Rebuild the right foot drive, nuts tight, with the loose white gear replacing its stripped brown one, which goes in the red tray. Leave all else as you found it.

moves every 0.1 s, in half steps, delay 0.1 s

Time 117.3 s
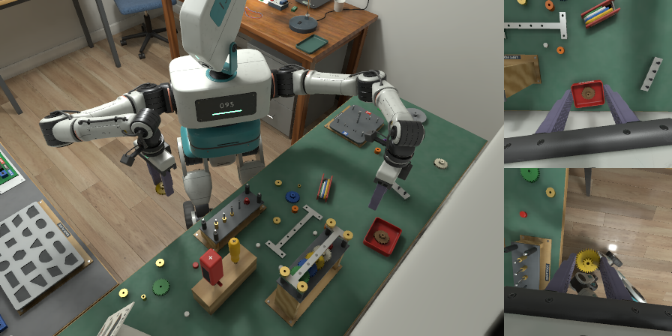C549 R436722426500600500427500569050e367677443 L597714414501600499557500582064e597667487

L471440528e492462515
L475448524e488456516
L476454519e486460514
L482464517e487470512
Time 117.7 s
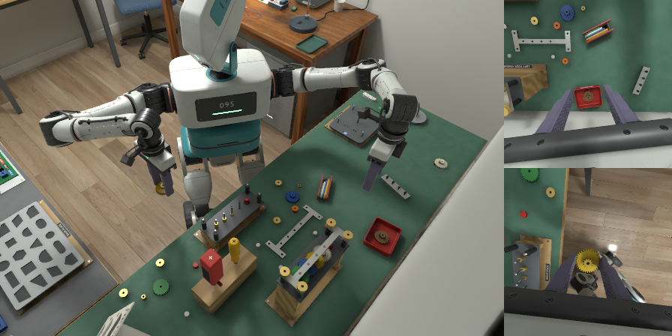C549 R436721425500600500427500569050e367677443 L590700420500600499557500582064e596659491

L487474512e491478509
L493484509e495486505
L497492504
hold
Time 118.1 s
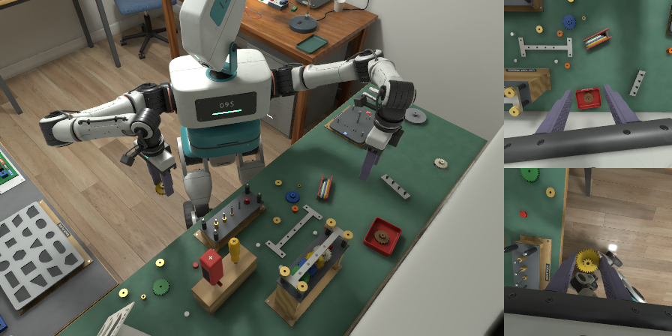C549 R436722425500600500427500569050e367677443 L587694423500600500557500582064e594654493

hold
hold
B500500495
B500500485
B500500473
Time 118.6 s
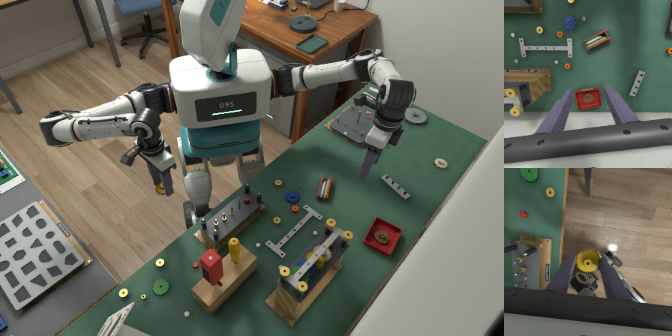C549 R436722426500600500428500569050e367677444 L587694423500600500557500582064e593654492

R498500500 L498500498 B500500462
B501500453
L498500498 B501500444
L498500498 B501500437
